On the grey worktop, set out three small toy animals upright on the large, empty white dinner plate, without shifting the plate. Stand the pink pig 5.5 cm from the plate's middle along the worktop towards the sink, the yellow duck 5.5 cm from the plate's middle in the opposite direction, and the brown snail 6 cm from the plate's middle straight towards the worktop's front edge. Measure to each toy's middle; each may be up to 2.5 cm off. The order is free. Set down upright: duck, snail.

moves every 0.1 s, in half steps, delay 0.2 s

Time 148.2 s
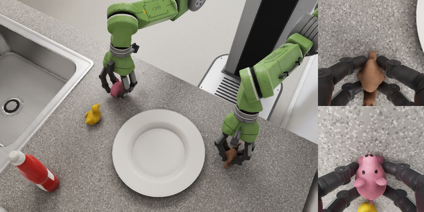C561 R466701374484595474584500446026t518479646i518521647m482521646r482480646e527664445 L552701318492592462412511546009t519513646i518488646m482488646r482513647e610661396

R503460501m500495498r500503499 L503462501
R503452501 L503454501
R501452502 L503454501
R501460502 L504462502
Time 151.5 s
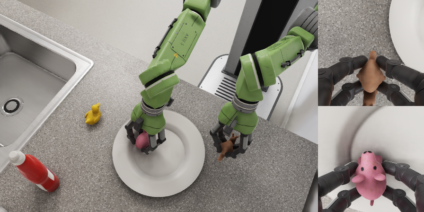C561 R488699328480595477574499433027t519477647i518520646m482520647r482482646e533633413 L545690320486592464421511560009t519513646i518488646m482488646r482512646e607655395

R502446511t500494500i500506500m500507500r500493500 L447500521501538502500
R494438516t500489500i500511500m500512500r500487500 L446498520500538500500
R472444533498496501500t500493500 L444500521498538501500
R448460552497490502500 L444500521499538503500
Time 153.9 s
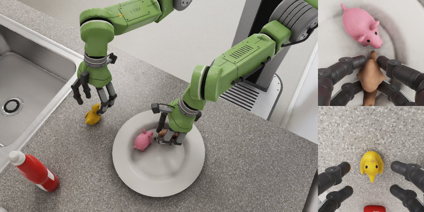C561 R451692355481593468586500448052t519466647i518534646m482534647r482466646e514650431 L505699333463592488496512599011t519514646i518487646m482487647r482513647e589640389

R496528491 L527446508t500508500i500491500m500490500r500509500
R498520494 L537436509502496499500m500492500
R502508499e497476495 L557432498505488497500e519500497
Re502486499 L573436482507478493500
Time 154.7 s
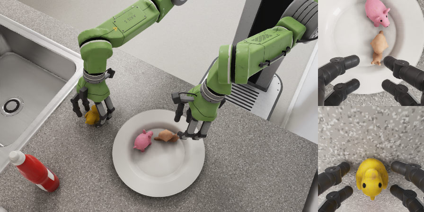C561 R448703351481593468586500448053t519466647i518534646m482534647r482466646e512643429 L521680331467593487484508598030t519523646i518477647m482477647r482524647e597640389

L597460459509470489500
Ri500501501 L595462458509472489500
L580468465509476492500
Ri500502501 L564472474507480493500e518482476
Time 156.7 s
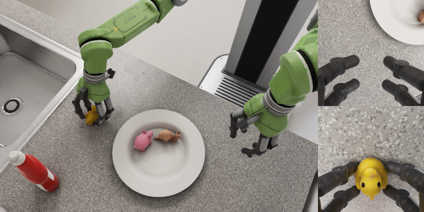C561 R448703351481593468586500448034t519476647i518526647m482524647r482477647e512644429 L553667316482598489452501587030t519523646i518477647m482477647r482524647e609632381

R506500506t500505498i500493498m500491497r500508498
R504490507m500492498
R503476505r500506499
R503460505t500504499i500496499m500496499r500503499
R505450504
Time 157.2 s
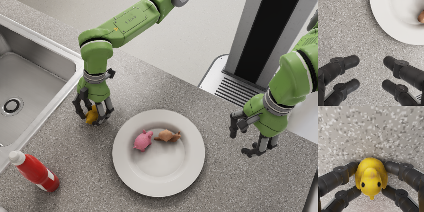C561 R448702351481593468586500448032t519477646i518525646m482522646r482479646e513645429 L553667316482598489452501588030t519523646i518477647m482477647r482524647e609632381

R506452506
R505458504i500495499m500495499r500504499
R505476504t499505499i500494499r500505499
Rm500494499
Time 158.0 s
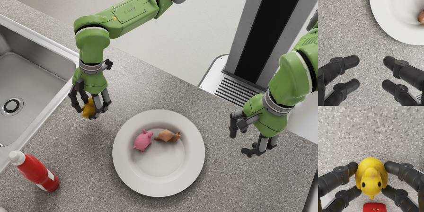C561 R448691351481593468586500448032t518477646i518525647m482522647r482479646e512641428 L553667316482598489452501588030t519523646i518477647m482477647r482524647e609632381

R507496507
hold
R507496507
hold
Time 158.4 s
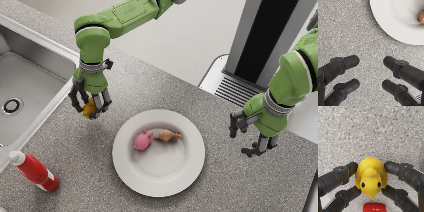C561 R448692351481593468586500448032t518477647i518524646m482522647r482479646e512642429 L553667316482598489452501588030t519523646i518477647m482477647r482524647e609632382

hold
hold
R525488490500496500500
R549478476500492500500
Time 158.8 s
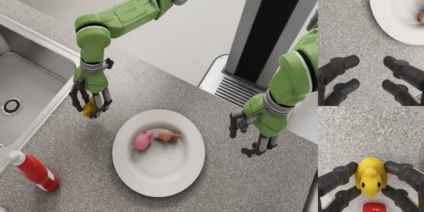C561 R449691351481593468586500448032t518477647i518524646m482522647r482479646e513643429 L553667316482598489452501588030t519523646i518477647m482477647r482524647e609632382

R575468461501490502500
R590466454501488502500
R598470449500484500500
R601480449500484500500
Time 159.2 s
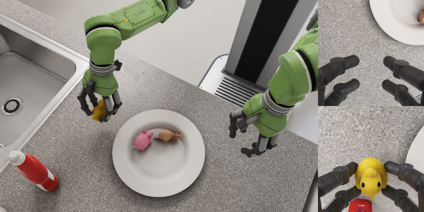C561 R459687345482593467588500453032t518477647i518524646m482522647r482479646e516644427 L553667316482598489452501588030t519523646i518477647m482477647r482524647e609632381

R600488447500486500500
R600494447500486500500
R600496447499484498500
R600498447499484498500
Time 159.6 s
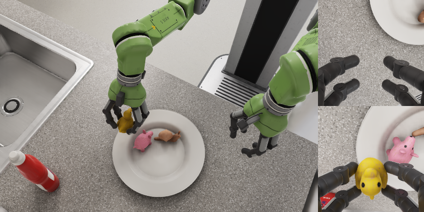C561 R479684334485593465593501463032t518477647i518524646m482522647r482479646e526645421 L553667316482598489452501588030t519523646i518477647m482477647r482524647e609632381

R596498450500486500500
R591500453500486500500
R580516461500486500500
R564530469499488498500
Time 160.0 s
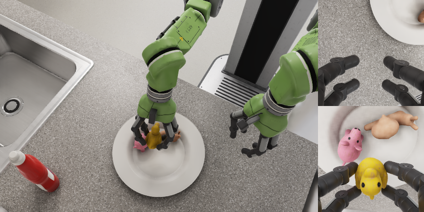C561 R499684322489593464596500473032t518477647i518524646m482522647r482479646e535643415 L553667316482598489452501587030t519523646i518477647m482477647r482524647e609632382

R539546483
R518554495
R502554503498498501500
R500544507
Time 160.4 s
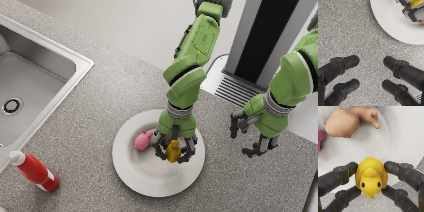C561 R510691316492593464598500479032t518477647i518524646m482522647r482479646e540640412 L553667316482598489452501588030t519523646i518477647m482477647r482524647e609632382

R500532507 L502498503
R502522506
hold
R502500506
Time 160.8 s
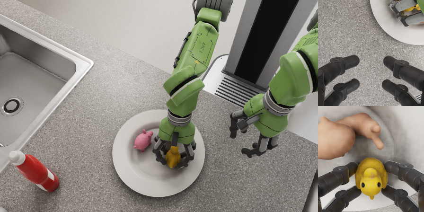C561 R510700316492593463598500480032t518477647i518524646m482522647r482479646e541645412 L553667316482598489452501588030t519523646i518477647m482477647r482524647e609632382

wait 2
Rt500503499i500497499m500497499r500503499
R502498506t501500500i500499500m500499500r500501500
R502496506t500499500i500501500m500501500r500499500
R502492506t500498500i500502500m500502500r500498500
R502480506t499498500i500502500m500503500r500497500
R502462506t500497500i500503500m500503500r500497500
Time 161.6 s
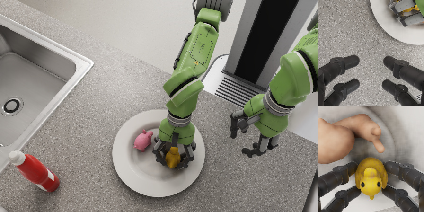C561 R510701315492593463598500480034t519476647i518525646m482523647r482478647e541645412 L553667316482598489452501588030t519523646i518477647m482477647r482524647e609632381

R502442513t500493500i500507500m500508500r500492500
R501430523t500495500i500505500
R499422544i500503500m500505500
R496416563
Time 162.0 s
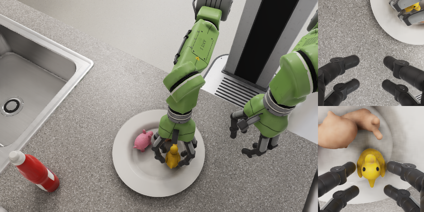C561 R510694316492592463598500480041t519472647i518529647m482526647r482474647e541644412 L553667316482598489452501588030t519523646i518477647m482477647r482524647e609632381

R495418575502500499500
R495420575
R497432567
R497448553
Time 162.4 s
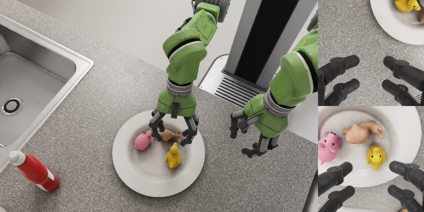C561 R509678327492592462598500480047t518469647i518532647m482531647r482469647e540650417 L553667316482598489452501588030t519523646i518477647m482477647r482524647e609632381

R498470530
R501488512
hold
hold
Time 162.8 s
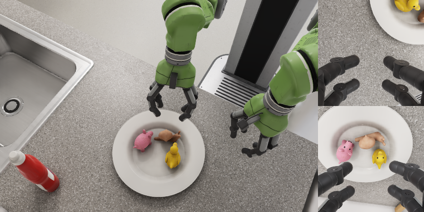C561 R508667337492592462598500480047t518469647i518532647m482531647r482469647e539650421 L553667316482598489452501588030t519523646i518477647m482477647r482524647e609632381

hold
R501498504
R498498504
R495498503
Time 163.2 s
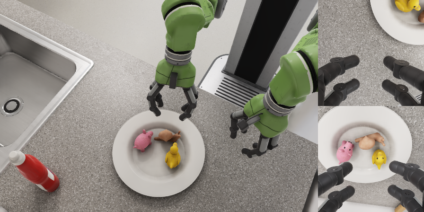C561 R508667337492593463598500480047t518469647i518532647m482531647r482469647e539650421 L553667316482598489452501588030t519523646i518477647m482477647r482524647e609632381

hold
hold
hold
hold
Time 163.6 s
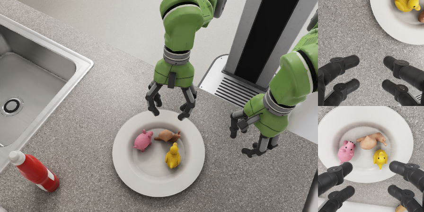C561 R507667337492593463598500480047t518469647i518532647m482531647r482469647e538649421 L553667316482598489452501588030t519523646i518477647m482477647r482524647e609632381

hold
hold
hold
hold
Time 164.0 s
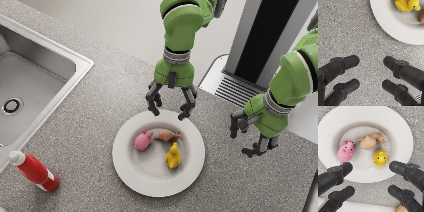C561 R508667337492593463598500480047t518469647i518532647m482531647r482469647e538650421 L553667316482598489452501588030t519523646i518477647m482477647r482524647e609632381

hold
hold
hold
hold
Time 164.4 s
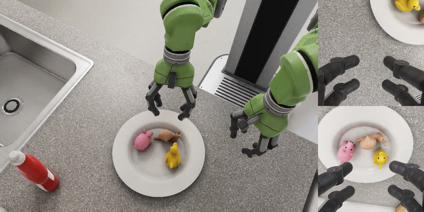C561 R508667337492593463598500480047t518469647i518532647m482531647r482469647e538650421 L553667316482598489452501588030t519523646i518477647m482477647r482524647e609632381

done
